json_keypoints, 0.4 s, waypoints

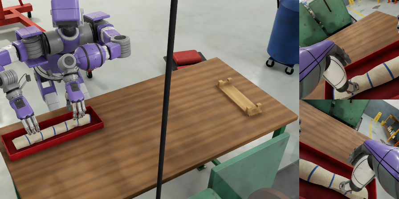R 543 -356 973, 7 16 -99, 100 -2 7, 54, tips 15 12 124, 21 82 126, 4 82 126, -13 82 122. L 542 -181 969, 6 -14 -99, -100 -1 -6, 54, tips 15 -12 124, 21 -81 125, 4 -81 125, -13 -82 121. Base. Camera 1791 -622 2065, -65 44 -62, 54 84 4
{"right": {"points": [534.2, -374.4, 1091.7, 505.6, -355.1, 970.9, 579.8, -356.3, 976.0], "thumb": [15.1, 12.4, 124.1], "index": [21.2, 81.7, 125.5], "middle": [4.3, 81.8, 125.6], "ring": [-12.6, 82.0, 121.8]}, "left": {"points": [534.6, -163.5, 1087.5, 505.2, -181.2, 966.7, 579.4, -180.5, 971.4], "thumb": [14.9, -11.7, 124.1], "index": [20.9, -81.1, 125.4], "middle": [3.6, -81.2, 125.4], "ring": [-12.5, -81.7, 121.5]}, "base": [0.0, 0.0, 0.000]}

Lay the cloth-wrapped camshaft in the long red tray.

{"right": {"points": [533.9, -365.8, 1148.8, 504.8, -346.7, 1028.0, 579.5, -348.1, 1033.0], "thumb": [15.2, 11.7, 124.1], "index": [21.2, 81.6, 125.3], "middle": [4.1, 82.0, 125.3], "ring": [-12.5, 81.9, 121.6]}, "left": {"points": [534.8, -98.8, 1142.0, 504.6, -116.5, 1021.1, 579.9, -115.8, 1025.8], "thumb": [14.8, -11.3, 124.3], "index": [20.6, -81.8, 125.2], "middle": [3.7, -81.7, 125.3], "ring": [-12.7, -81.3, 121.2]}, "base": [0.1, 0.1, 0.000]}
